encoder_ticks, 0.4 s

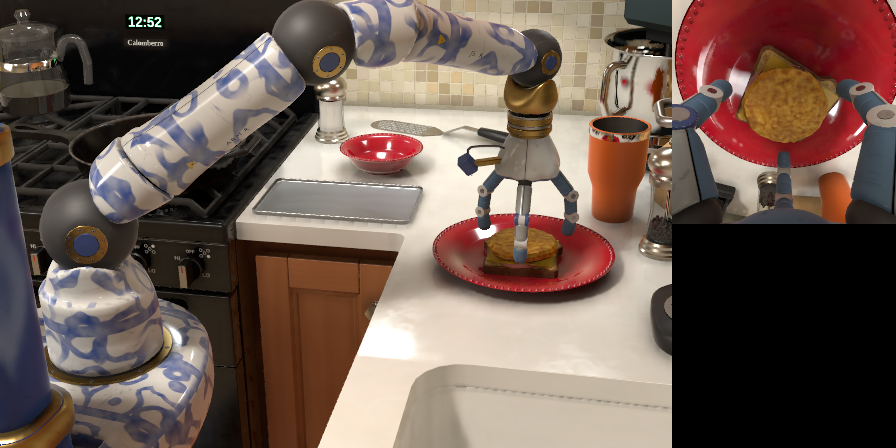R joints 62 49 23 62 -18 73 -45, 436 -453 963, -1 0 -100, 100 8 -1, 118, tips 0 -66 147, 58 34 147, -58 33 147. Torso joints 523. Base. Camera -820 -628 1539, 86 31 -41, 33 -94 -3
2752,2603,2310,2754,1838,2873,1533,118,0,-66,147,58,34,147,-58,33,147,523,0,0,2048

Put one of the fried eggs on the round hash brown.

2739,2538,2317,2775,1856,2915,1551,107,0,-58,147,52,30,147,-51,29,147,523,0,0,2048
